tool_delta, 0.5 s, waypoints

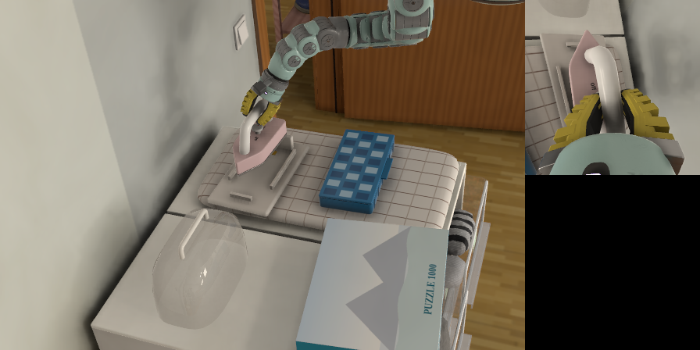R -126 1112 1581, -54 83 -12, -80 -47 37, 21. Camera 1329, -6 64 77, 100 10 0

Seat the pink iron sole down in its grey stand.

R487478532501503500480
